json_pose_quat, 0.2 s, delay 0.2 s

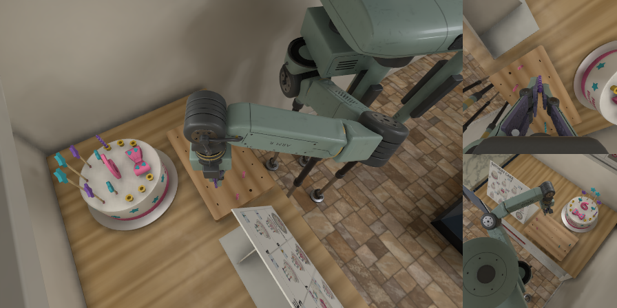R 551 305 1035, -1 0 -100, 99 -14 -1, 7. Base. Camera 553 539 1591, -9 -46 -88, -99 16 1
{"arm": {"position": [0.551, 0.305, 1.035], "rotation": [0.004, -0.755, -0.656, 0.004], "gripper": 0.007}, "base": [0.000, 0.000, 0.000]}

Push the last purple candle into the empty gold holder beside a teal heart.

{"arm": {"position": [0.658, 0.306, 1.050], "rotation": [0.002, -0.752, -0.659, -0.001], "gripper": 0.000}}
